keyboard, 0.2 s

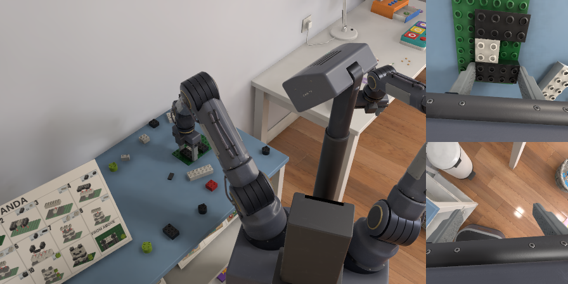R 491 974 1181, -2 92 39, 100 1 2, 110. L -134 1166 1194, 0 100 0, 72 0 -69, 62. Base. Camera 1193, -2 68 73, 100 3 0

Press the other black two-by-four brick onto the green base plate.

L> f5 x10
